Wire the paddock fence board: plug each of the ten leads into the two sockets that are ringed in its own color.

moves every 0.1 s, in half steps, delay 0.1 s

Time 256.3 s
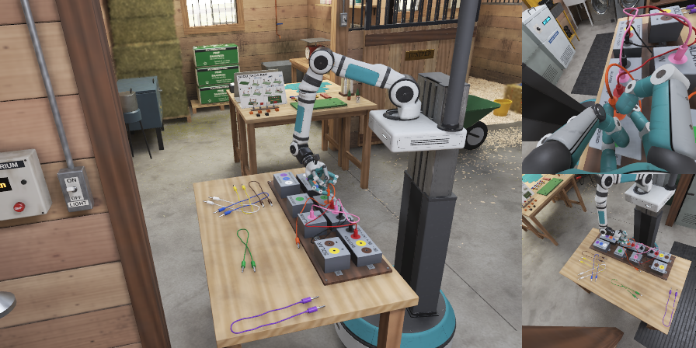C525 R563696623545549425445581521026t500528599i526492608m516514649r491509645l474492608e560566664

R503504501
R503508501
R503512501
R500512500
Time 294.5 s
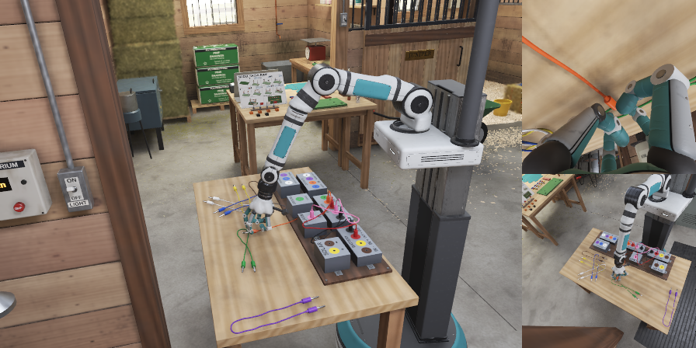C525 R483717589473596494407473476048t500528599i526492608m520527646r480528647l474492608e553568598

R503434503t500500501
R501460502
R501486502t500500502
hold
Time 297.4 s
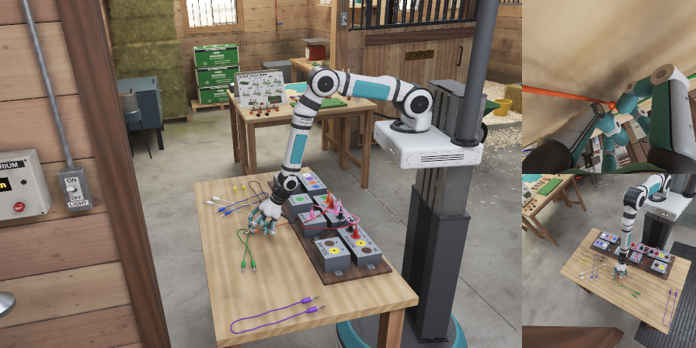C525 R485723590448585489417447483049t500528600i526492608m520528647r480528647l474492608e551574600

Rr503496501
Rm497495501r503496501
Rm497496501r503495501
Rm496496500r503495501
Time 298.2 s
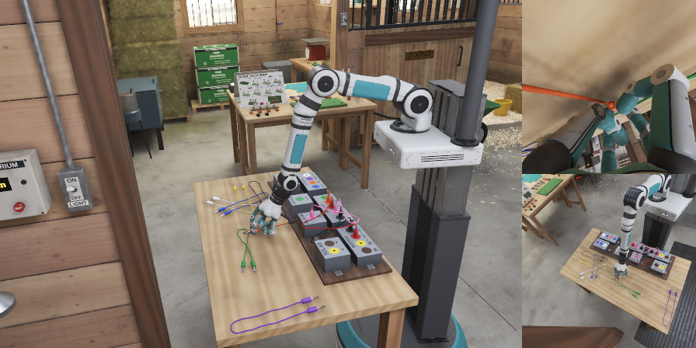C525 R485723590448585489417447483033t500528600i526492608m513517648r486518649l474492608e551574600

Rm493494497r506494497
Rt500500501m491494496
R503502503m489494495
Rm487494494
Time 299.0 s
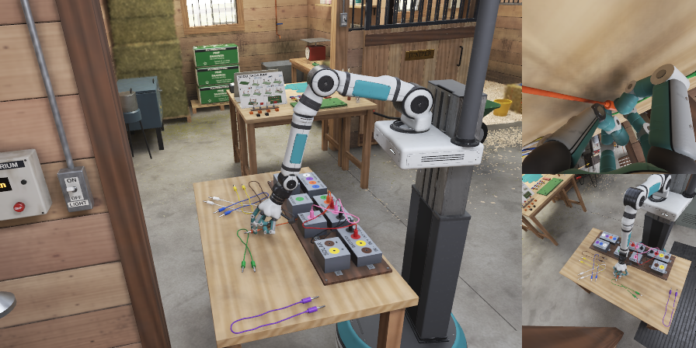C525 R485723590448585489417447483027t500528600i526492608m509511646r484513648l474492608e551573600

R503464501501502502500m500504500
R503438501498510496500m496504499
R500416500497520488500t500500501m493503498
R500402500494524487500m490501497
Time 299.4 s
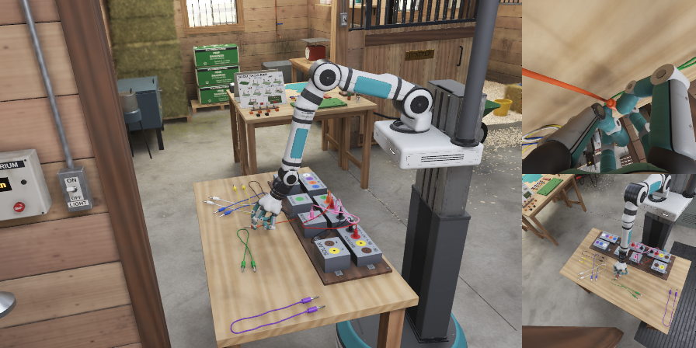C525 R485713590450586491415449488029t500528599i526492608m513515648r487513648l474492608e555562599

R501404502494522487500
R501438502497514493500
R501478502
hold
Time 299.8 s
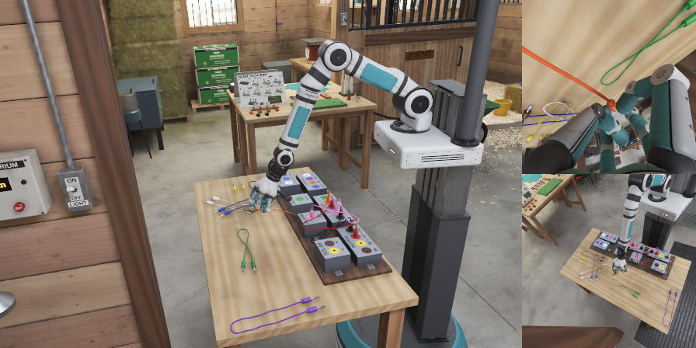C525 R485697590455589495411455500029t500528601i526492608m511517647r485512648l474492608e561551598

hold
hold
hold
R501458502
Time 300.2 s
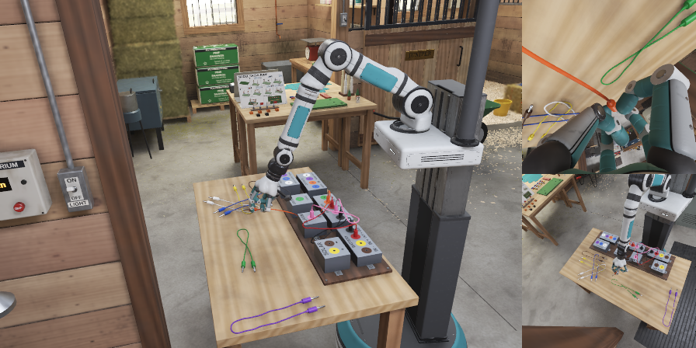C525 R485697590455589495411455501029t500528600i526492608m511517647r485512648l474492608e561551598

R501418502
R503402503
R503410503
R501444502
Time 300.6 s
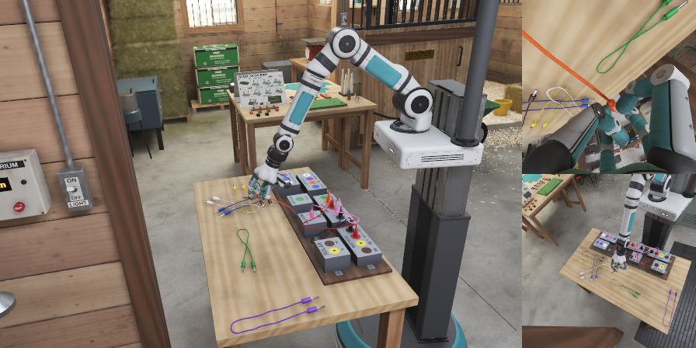C525 R485681590455589495411455501029t500528601i526492608m511517647r485512648l474492608e568541599

hold
hold
hold
hold
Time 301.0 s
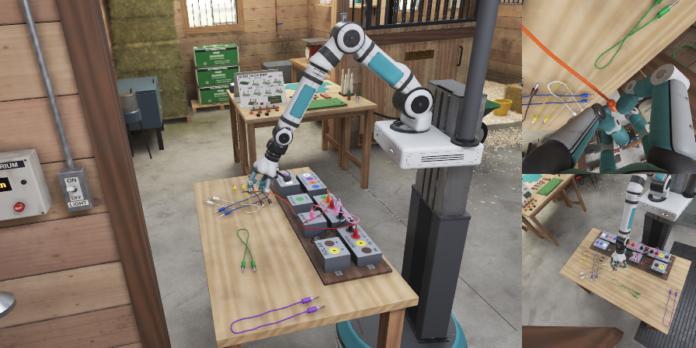C525 R485677590455589495411455501029t500528600i526492608m511517647r485512648l474492608e571537600

hold
B497497500
B487490500
B475481500
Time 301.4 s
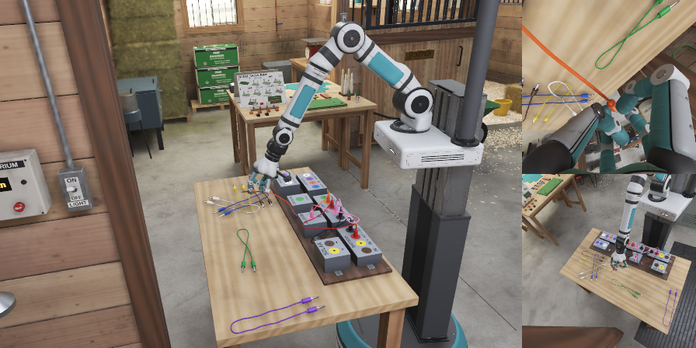C525 R486677591455589495411455500029t500528600i526492608m511517647r485512648l474492608e574537601

B465473500
B461470500
B463472500
B472479500
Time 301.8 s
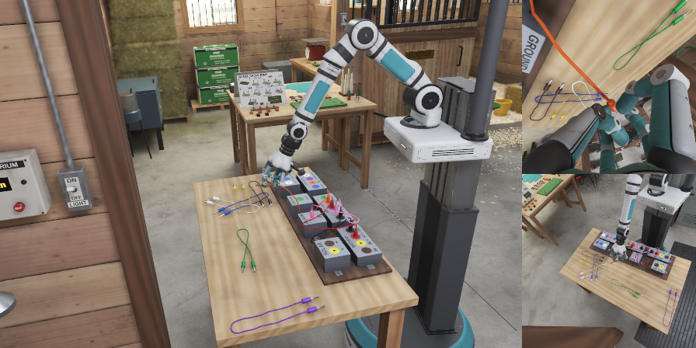C525 R501676603455589495411455501029t500528600i526492608m511517647r485512648l474492608e586537611

B485488500
hold
hold
hold
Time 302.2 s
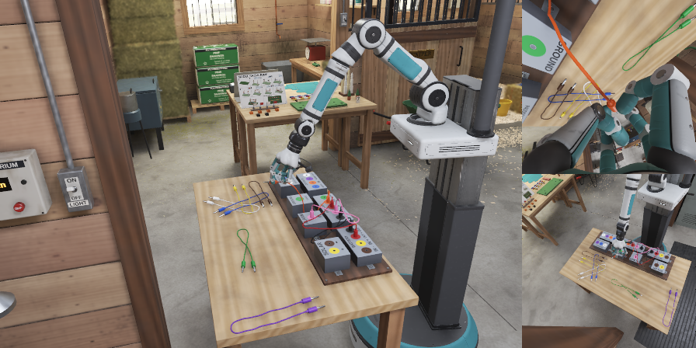C525 R506677608455589495411455501029t500528600i526492608m511517647r485512648l474492608e593538617

hold
hold
hold
hold
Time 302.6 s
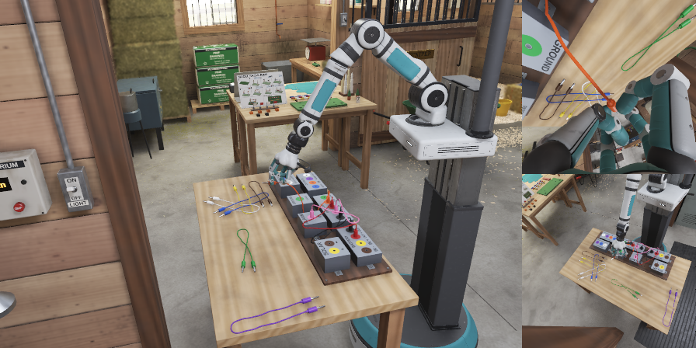C525 R506676607455589495411455501029t500528601i526492608m511517647r485512648l474492608e593537617

hold
R502490506497504497500
R506480508493506494500
R511474515488510492500
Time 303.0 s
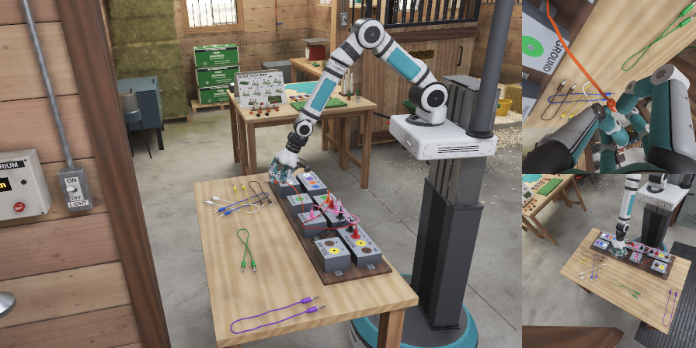C525 R506675608457590494410457504029t500528600i526492608m511517647r485512648l474492608e594536618

R519472529482516488500
R526472541478520484500
R531476547475520483500
R535482550475520483500
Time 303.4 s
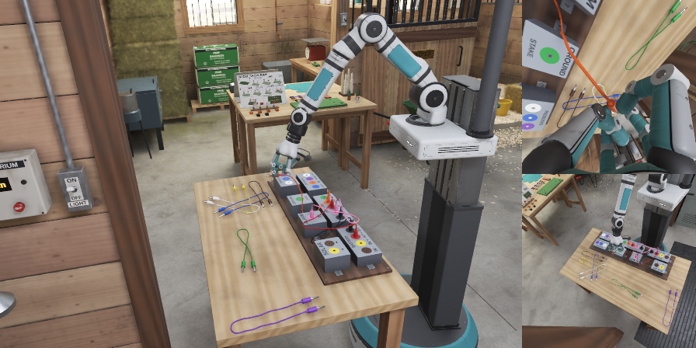C525 R510670614464592487408467520029t500528601i526492608m511517647r485512648l474492608e597533622

R535488550477520482500
R535490550477520482500
R533494551477522482500
R533496551477522482500
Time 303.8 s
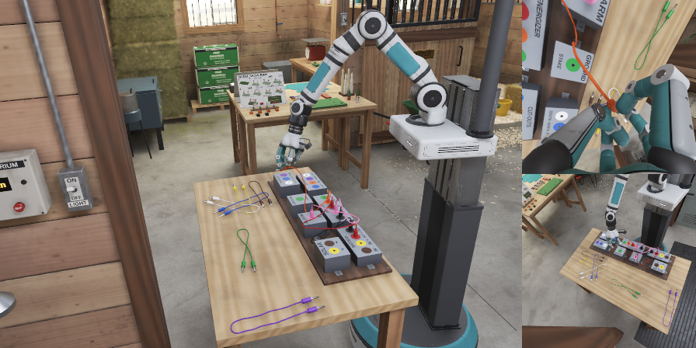C525 R518668624473593475409485539029t500528600i526492608m511517647r485512648l474492608e599531631

R535498550477520482500
R536500552477520482500
R536502552477522482500
R535502550475522483500
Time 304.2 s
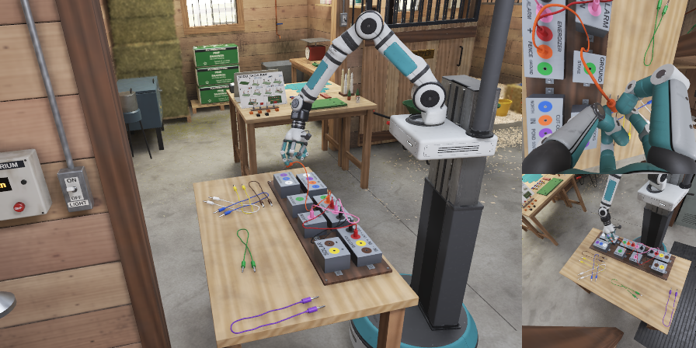C525 R525668635481591462416505554029t500528601i526492608m511517647r485512648l474492608e600532640

R535504550476520484500
R537506549478520484500
R536508548477520482500
R536510548477520482500
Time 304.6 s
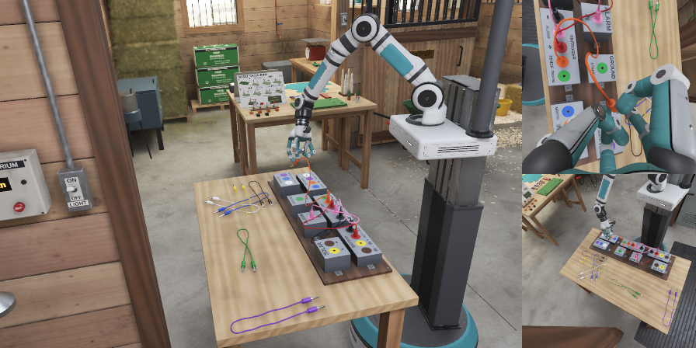C525 R534669647486584447429529564029t500528600i526492608m511517647r485512648l474492608e600536652

R534512548477520482500
R534514548477522482500
R534516548477522482500
R535518546478520484500
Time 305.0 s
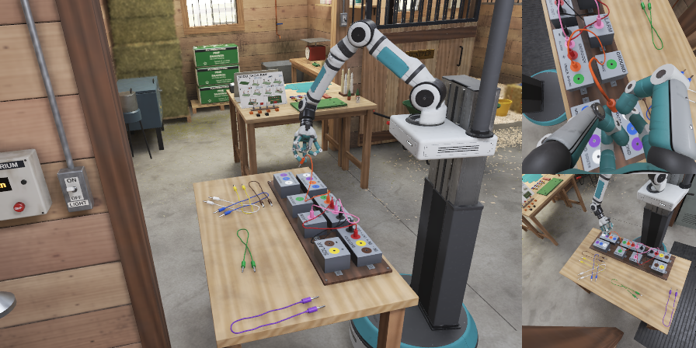C525 R541672657487575435446550568029t500528600i526492608m511517647r485512648l474492608e600543664

R532520545478520484500
R532524543477520482500
R531530541477520482500
R529536536478522484500
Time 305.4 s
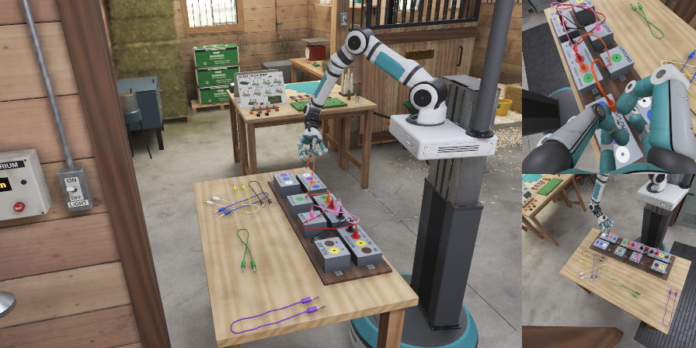C525 R548677667486564425464567564029t500528600i526492608m511517647r485512648l474492608e600553675

R523544529478522484500
R517550519478518485500
R509552507484514487500
R504546500490510491500
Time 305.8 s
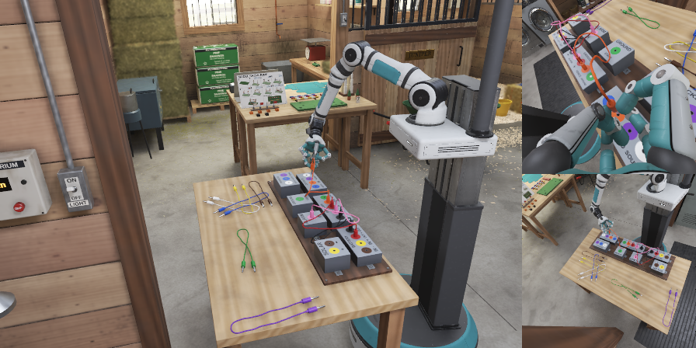C525 R551688671481554418481580557029t500528600i526492608m511517647r485512648l474492608e600567684

R502534499
R502522499500502500500
R501510497
hold
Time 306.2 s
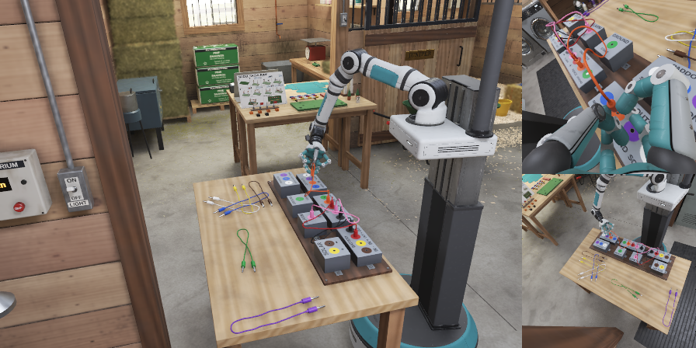C525 R551693671480552417483582555029t500528601i526492608m511517647r485512648l474492608e599573686

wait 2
R504498498
hold
R503498497
R502498495
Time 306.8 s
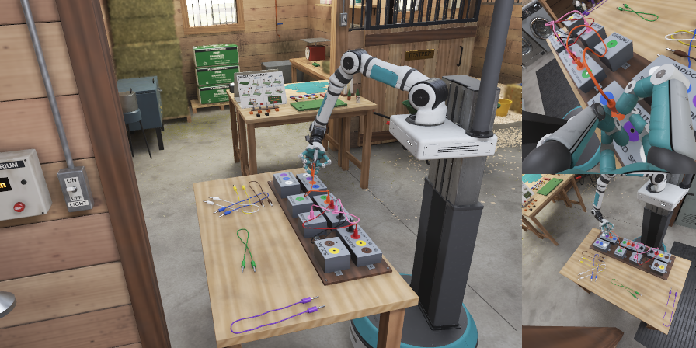C525 R551694671480552417483582555029t500528600i526492608m511517647r485512648l474492608e599573686

hold
hold
R504498500496500502500
R505500502494500502500
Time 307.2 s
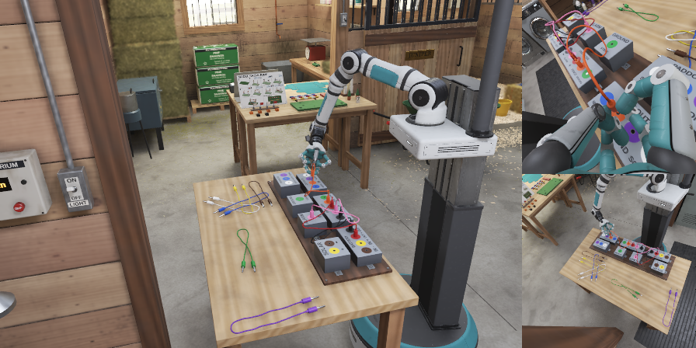C525 R551694671480552417483582555029t500528600i526492608m511517647r485512648l474492608e599573686

R503504501
R502504499499500503500
R501506497
R502508499
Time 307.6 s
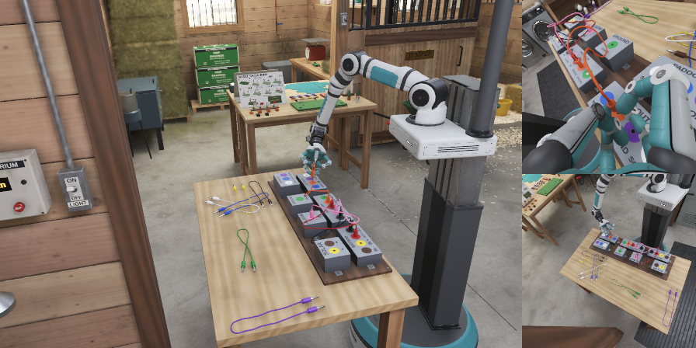C525 R551694671480550416482583553029t500528600i526492608m511517647r485512648l474492608e599575687

R502510499
R503510497
R503506497
hold
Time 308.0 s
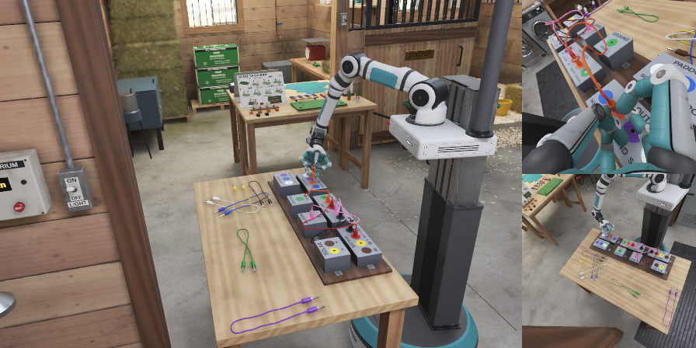C525 R551697671479550416482583553029t500528601i526492608m511517647r485512648l474492608e599577687

hold
R502498499t500500499m503505500r497505500
hold
Rm503505500r497505500
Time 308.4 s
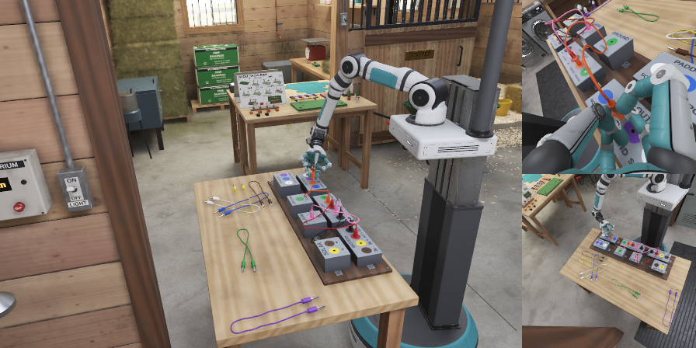C525 R551697671479550416482583553032t500528600i526492608m512519647r484514648l474492608e598577687

Rm503504499r497505500
Rt500500501m504504499r498506499
Rm505504500r499506499
Rt500500499m505505500r499506499
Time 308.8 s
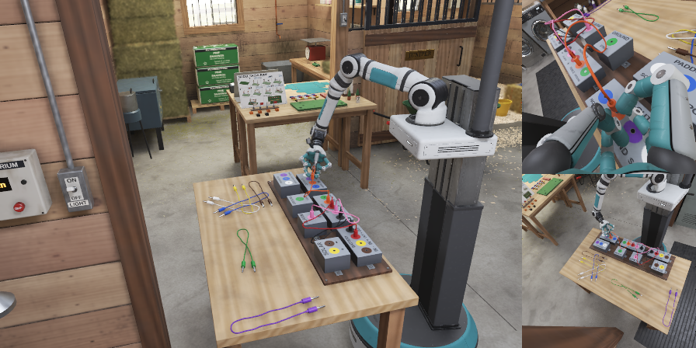C525 R551697671479550416482583553040t500528600i526492608m515524646r481520647l474492608e598577687

Rt500500499r498507500
hold
hold
R501484497513498499500t500500501m501500500
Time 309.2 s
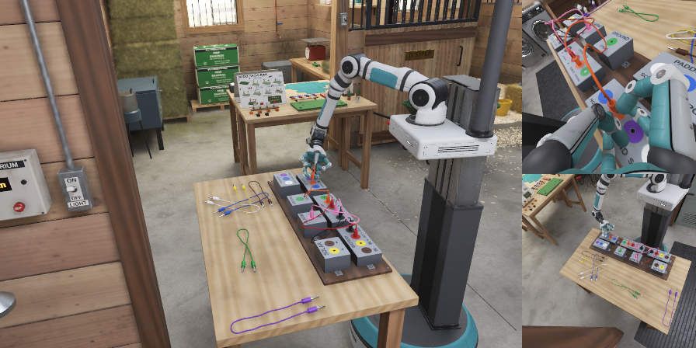C525 R551697671479550416482583553048t500528599i526492608m519528646r480527647l474492608e598577687

R501472497524496496500r500501500
R501472497531494495500
R503482497535492496500
R500484496535492496500
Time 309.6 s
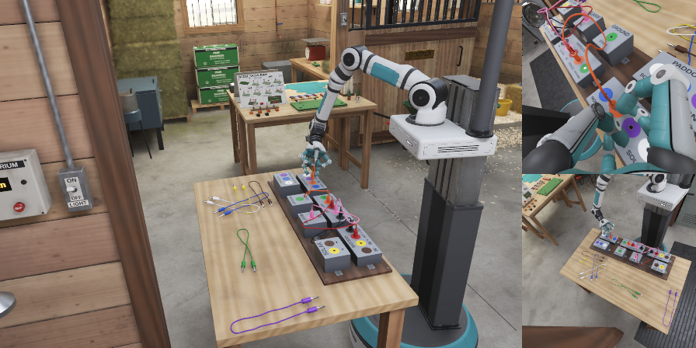C525 R551694671483562424482574564049t500528600i526492608m520528646r479528647l474492608e599567683

R500484496535492496500
R500486496535492496500
R500486496535494496500
R500486496535494496500
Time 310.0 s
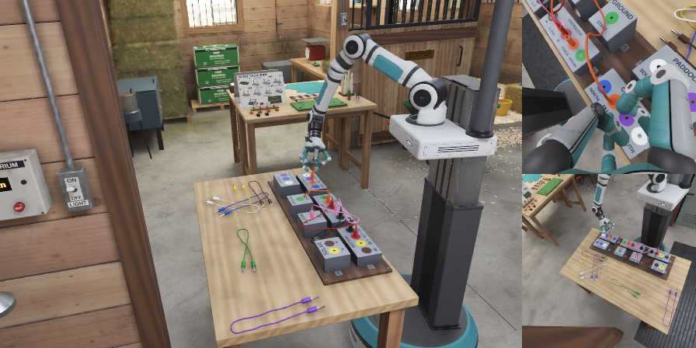C525 R551691671489581442480555581049t500528600i526492608m520528646r479528647l474492608e598554674

R500486496534492494500
R500486496534492494500
R501486497535494496500
R501486497535494496500
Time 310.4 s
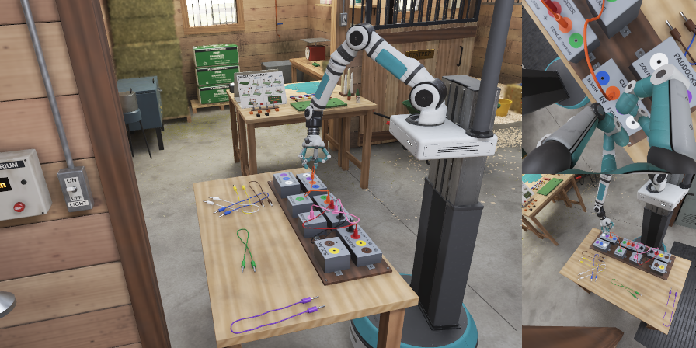C525 R551689671495594468477530592049t500528600i526492608m520528646r479528647l474492608e599542661

R500486496537492495500
R498486496537492495500
R498488496533494496500
R499492498519496498500
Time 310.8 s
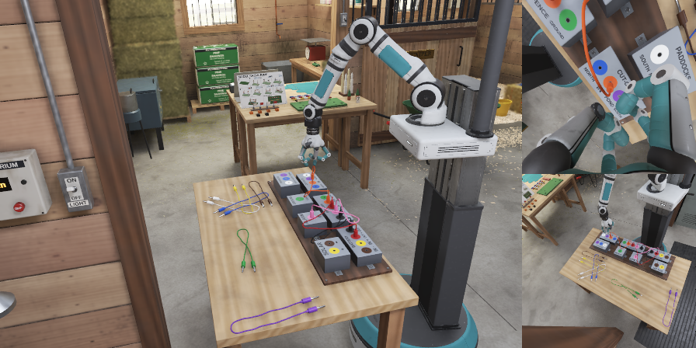C525 R551687671499600491473508596049t500528600i526492608m520528646r479528647l474492608e599537653

hold
R501498502
hold
hold
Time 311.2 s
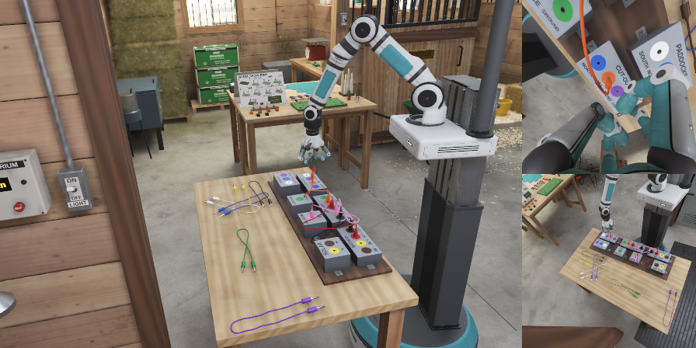C525 R550686671500600499471501596049t500528600i526492608m520528646r479528647l474492608e599536650

hold
hold
R501500502
hold
hold
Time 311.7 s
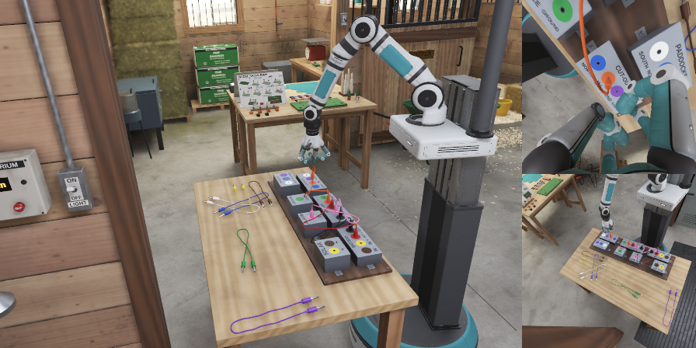C525 R550686671500600499471501596049t500528600i526492608m520528646r479528647l474492608e599536650

hold
Rt500490523m498497500r503497500
Rt500478534
Rt500481526
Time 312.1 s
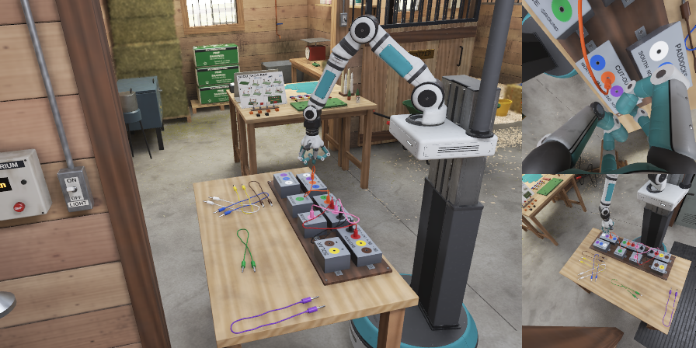C525 R550686671500600499471501596041t500520619i526492608m519526646r481526647l474492608e599536650

Rt500484512
Rt500484508
Rt500482509
Rt500480510
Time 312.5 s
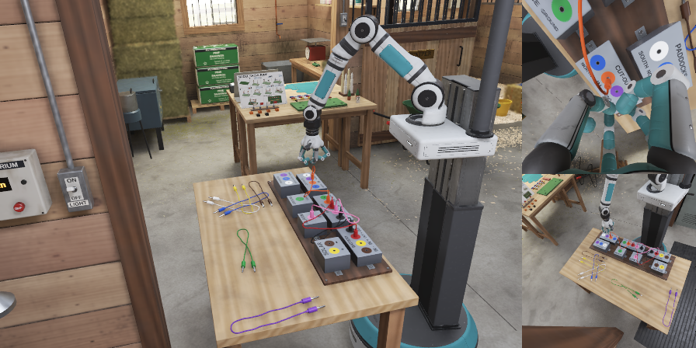C525 R550686671500600499471501596027t500498636i526492608m518525646r482525647l474492608e599536650

Rt500480508
Rt500483504
Rt500489501
Rt500495499
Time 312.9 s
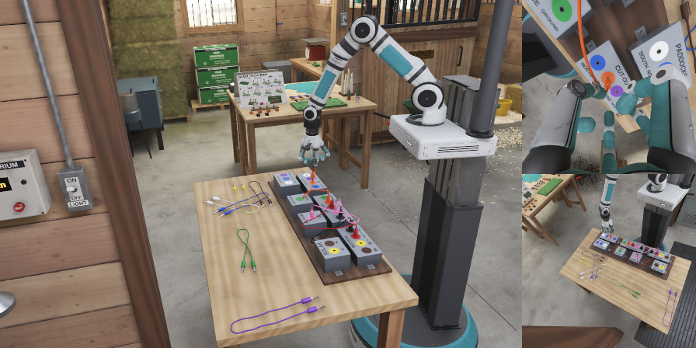C525 R550686672500600499471501596041t500477643i526492608m518525646r482525647l474492608e599536650

Rt500497501
R502502499t500494504
R502522499502500499500
R504544500
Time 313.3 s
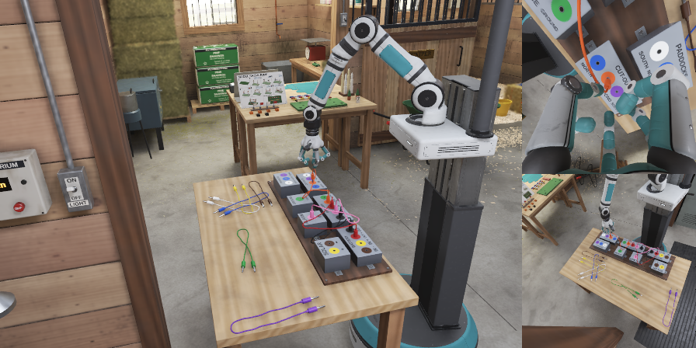C525 R550688672500600500471500596044t500471646i526492608m518525646r482525647l474492608e598538651

R504544500
R503530501
R502514499
R502504499
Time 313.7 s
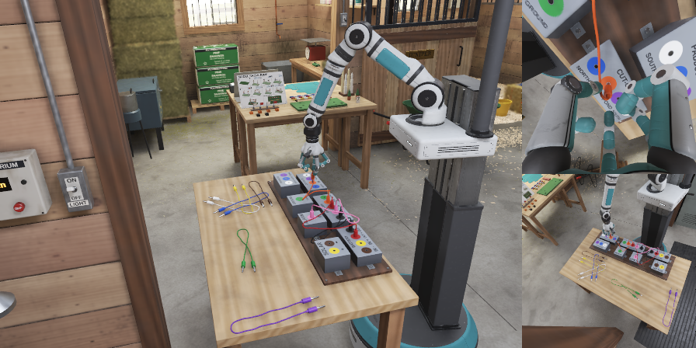C525 R550695671501600500471500596045t500470646i526492608m518525646r482525647l474492608e594542652

hold
hold
Rt500512502m495493501r505493501
hold
Rt500512502m495493501r505493501
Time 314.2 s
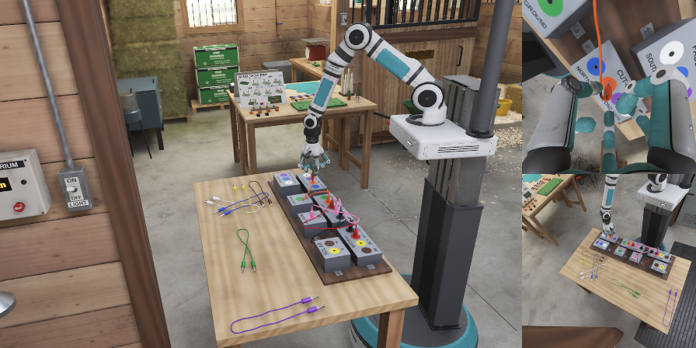C525 R550695671501600500471500596042t500472647i526492608m518524647r483524647l474492608e594543652

Rt500512498m495493500r505493500
R501500502m495493500r505493500
Rm495493500r506492499
Rm494492498r507490497
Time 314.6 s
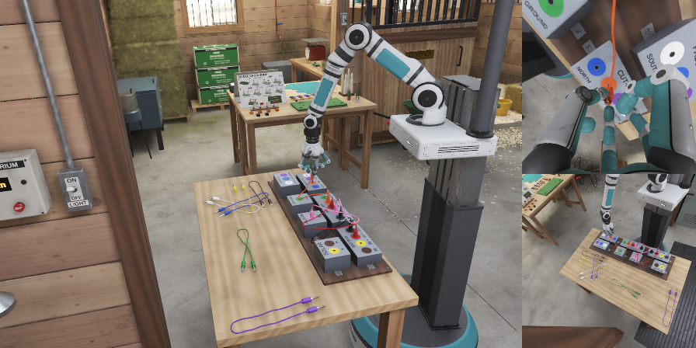C525 R551695671501600500471500596018t500485648i526492608m511515648r490515648l474492608e594543652

Rm493490496r507490496
Rm494492496
Rm492489494r506491495
Rm491489493r509488492
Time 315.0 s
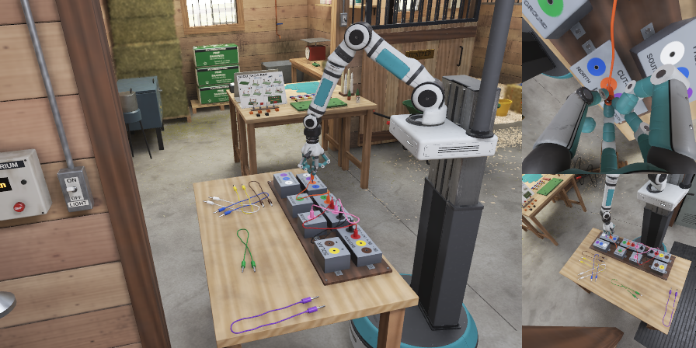C525 R550695671501600500471500596008t500485648i526492608m507509647r494508647l474492608e594543652

Rr511487490
Rr513487488
Rr514489488
Rm491493494r515490488
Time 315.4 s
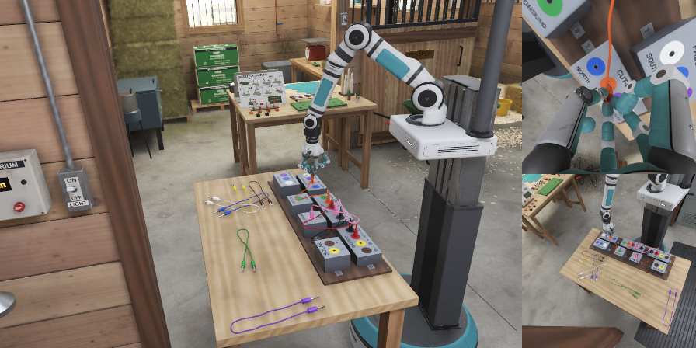C525 R550695671501600500471500596005t500484649i526492608m507505647r494504646l474492608e594543652

hold
R502502499
R502506499
R502512499
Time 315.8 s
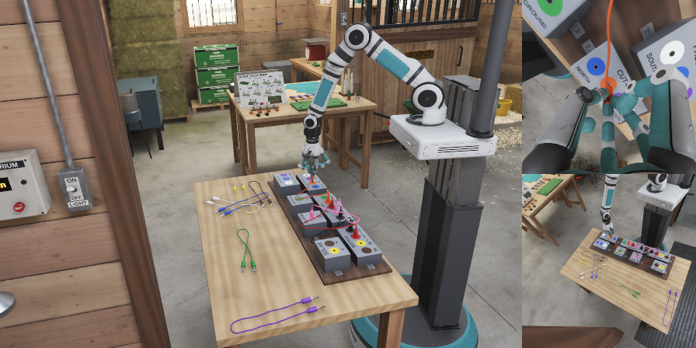C525 R550696671501600500471500596004t500485648i526492608m508505646r495504645l474492608e594543652

R501518502
R501522502
R500524500
R499528498r504501498
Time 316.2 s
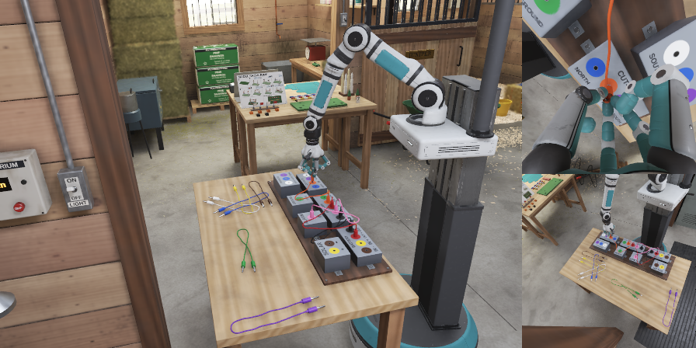C525 R551698672501600500471500596005t500483649i526492608m508504646r496503645l474492608e592545653

R499528498r505502498
R499526498r507502497
R500524500r510501496
R500516500r512499495
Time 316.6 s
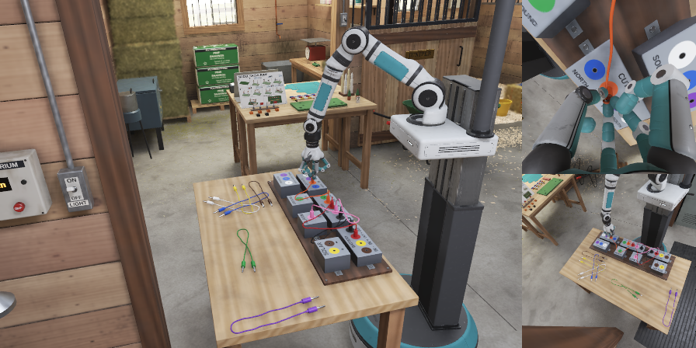C525 R551701671500600500471500596005t500484649i526492608m506505646r495505645l474492608e591547654

R500504500r514497494
R501498502
R501494502r500496499
R503494501
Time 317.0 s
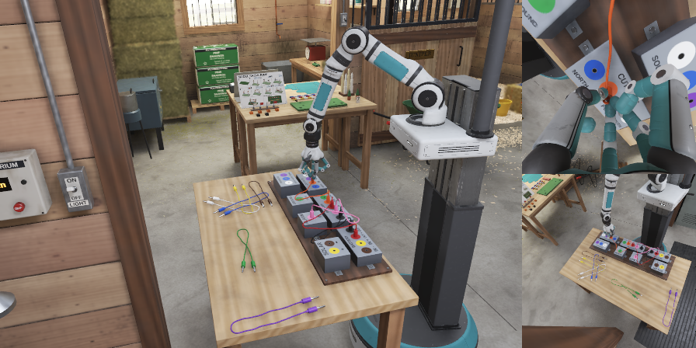C525 R550700671501600500471500596006t500484649i526492608m507505646r498507645l474492608e591546653

R502496499501500502500
hold
hold
Rt500492498m505507501r495507501
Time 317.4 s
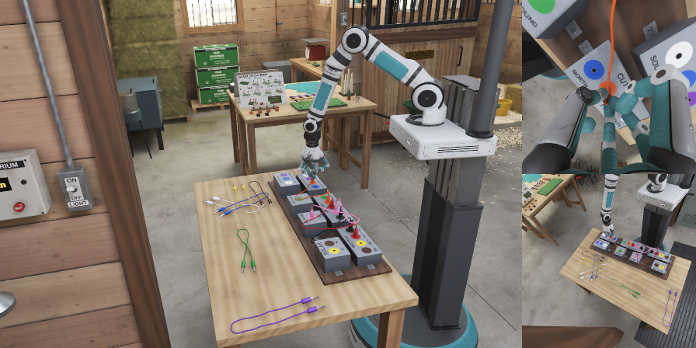C525 R550700671500600500471500596005t500484649i526492608m505504646r496507646l474492608e592546653

R503498501t500488498m504508501
Rt500488498m504508501r495507501
Rt500491500m504508500r494507500
Rt500495500m504508500r494507500
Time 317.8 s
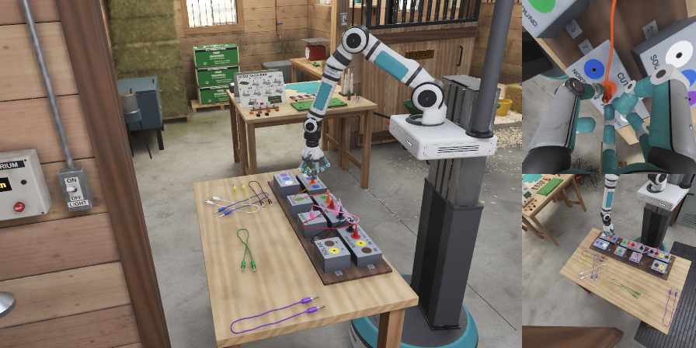C525 R550700672500600500471500596022t500473647i526492608m509511646r491514647l474492608e592546653

Rm505508500r494507500
Rm506509500r494508500
Rm506509501
Rr497504500
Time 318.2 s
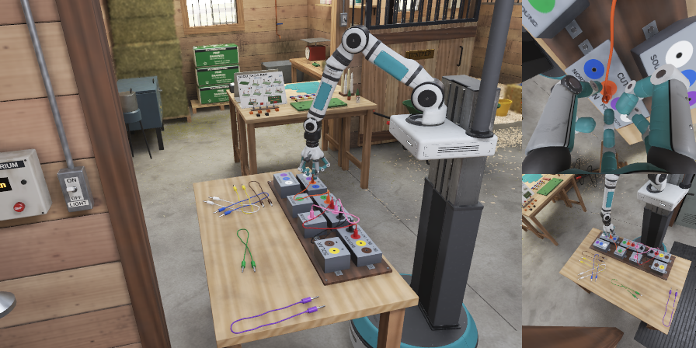C525 R550700672500600500471500596040t500470647i526492608m515521646r484523646l474492608e592546653

hold
hold
R502468499
R502438499
